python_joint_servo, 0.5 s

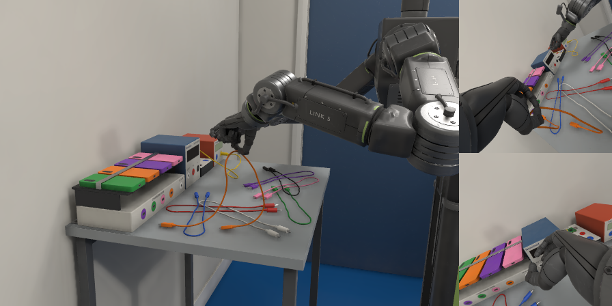R joints 41 29 -65 106 -5 -55 136, 573 7 982, 45 77 -46, 85 -53 -6, 6, tips 14 26 91, 15 53 92, 6 37 62, -8 34 55, -18 33 50. L joints -24 63 26 125 85 -55 -21, 420 322 1022, 19 -14 -97, -77 59 -24, 0, tips 15 -32 91, 16 -43 92, 5 -37 54, -9 -36 48, -18 -35 43. Torso joints 785. Base. Camera 176 1240 1255, 27 -93 -24, -96 -28 1
right.servo_j([0.716, 0.507, -1.137, 1.857, -0.084, -0.960, 2.379])
right.gripper.move(0.006)
right.move_thumb(0.014, 0.026, 0.091)
right.move_index(0.015, 0.053, 0.092)
right.move_middle(0.006, 0.037, 0.062)
right.move_ring(-0.008, 0.034, 0.055)
right.move_little(-0.018, 0.033, 0.050)
left.servo_j([-0.423, 1.093, 0.455, 2.179, 1.480, -0.957, -0.358])
left.gripper.move(0.000)
left.move_thumb(0.015, -0.032, 0.091)
left.move_index(0.016, -0.043, 0.092)
left.move_middle(0.005, -0.037, 0.054)
left.move_ring(-0.009, -0.036, 0.048)
left.move_little(-0.018, -0.035, 0.043)
torso.move(0.785)
base.move(0.000, 0.000, 0.000)

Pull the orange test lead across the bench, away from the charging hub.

right.servo_j([0.716, 0.505, -1.137, 1.855, -0.084, -0.961, 2.379])
right.move_thumb(0.015, 0.026, 0.090)
right.move_middle(0.005, 0.037, 0.061)
right.move_ring(-0.009, 0.034, 0.055)
right.move_little(-0.018, 0.033, 0.049)
left.servo_j([-0.743, 0.856, 0.503, 2.217, 1.306, -0.965, -0.559])
left.move_thumb(0.015, -0.037, 0.088)
left.move_index(0.017, -0.039, 0.089)
left.move_ring(-0.009, -0.035, 0.048)
left.move_little(-0.018, -0.034, 0.044)
